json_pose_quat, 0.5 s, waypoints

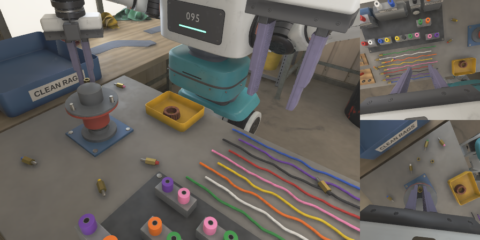R 444 -133 1002, 0 0 -100, -79 61 0, 16. L 379 339 1118, 0 0 -100, 0 -100 0, 56. Base. Camera 740 432 1326, -62 -49 -62, -63 77 2
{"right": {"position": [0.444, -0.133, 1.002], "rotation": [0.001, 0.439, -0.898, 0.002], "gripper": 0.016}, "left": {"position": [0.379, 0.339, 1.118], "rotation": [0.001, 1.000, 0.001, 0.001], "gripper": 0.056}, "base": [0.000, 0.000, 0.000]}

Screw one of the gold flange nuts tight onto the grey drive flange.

{"right": {"position": [0.445, -0.133, 0.985], "rotation": [0.001, 0.439, -0.899, 0.002], "gripper": 0.000}, "left": {"position": [0.379, 0.339, 1.119]}}
